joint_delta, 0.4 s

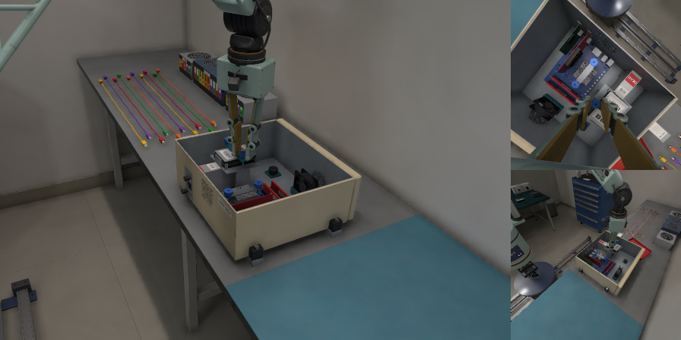R joints -32 47 86 0 47 0, 774 466 964, 0 0 -100, -53 85 0, 28. Torso joints 149. Base. Camera 283 -414 1512, 44 73 -52, 87 -49 5

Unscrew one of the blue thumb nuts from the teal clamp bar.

R501499504504494871500
